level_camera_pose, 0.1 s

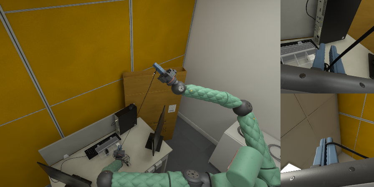R 94 463 847, -73 -64 24, -42 70 58, 2. L -206 1480 942, -5 17 98, 100 1 5, 11. Camera 1702, 0 63 78, 100 -1 0
R524616462427436524458570558002 L448870485495517598600501505011

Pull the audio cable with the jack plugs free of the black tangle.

R524616462427436524458570558000 L451864483498525597600500502011
